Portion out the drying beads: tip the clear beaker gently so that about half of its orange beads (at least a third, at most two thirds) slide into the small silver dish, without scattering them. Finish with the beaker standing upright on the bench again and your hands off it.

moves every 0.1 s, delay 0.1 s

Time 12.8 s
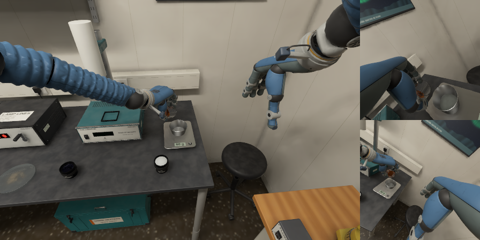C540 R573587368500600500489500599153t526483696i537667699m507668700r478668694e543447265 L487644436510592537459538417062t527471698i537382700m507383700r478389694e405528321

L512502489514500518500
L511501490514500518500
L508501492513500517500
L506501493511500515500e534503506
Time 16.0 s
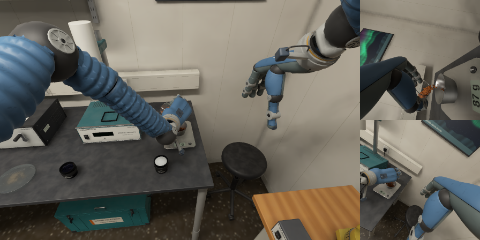C540 R572587368500600500489500599153t526483696i537667699m507668700r478668694e542447266 L493645432464558573435541436062t527471698i537382700m507383700r478389694e439529325

hold
L498497500498500498500
L497497501496500495500
L494496503492500490500
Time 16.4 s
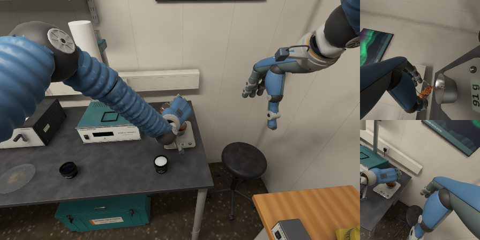C540 R572587368500600500489500599153t526483696i537667699m507668700r478668694e542447266 L493645432465559573435541436062t527471698i537382700m507383700r478389694e438529325

L491496504489500485500
L489495506486500482500e459498500
L489494506485500480500e454500499
L489493507484500480500
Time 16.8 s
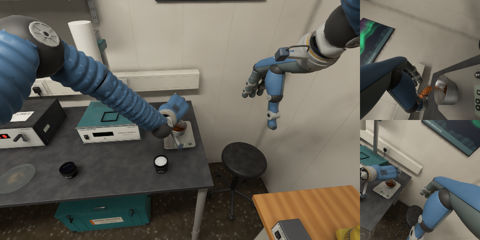C540 R572587368500600500489500599153t526483696i537667699m507668700r478668694e543447266 L491646433474572565442542430062t527471698i537382700m507383700r478389694e428526325

L489493507484500480500
L488492507484500479500
L488492507484500479500
L487492508485500479500
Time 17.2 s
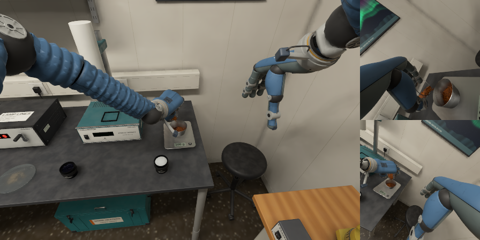C540 R572587368500600500489500599153t526483696i537667699m507668700r478668694e543447266 L490645435490586551451540423062t527471698i537382700m507383700r478389694e415525323

L487492507485500479500
L489489503485500479500
L492484495485500479500
L498478485485500479500
